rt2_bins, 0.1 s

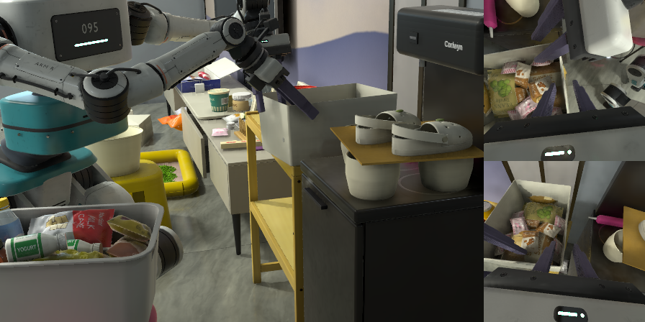R 546 254 744, 43 54 -72, 77 -63 -1, 44. L 437 283 739, 25 -17 -95, -63 -78 -3, 44. Camera 1190 -1007 1071, -52 80 -30, 84 54 -5

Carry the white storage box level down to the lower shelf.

0 128 128 128 128 128 129 167 128 128 128 128 128 128 168
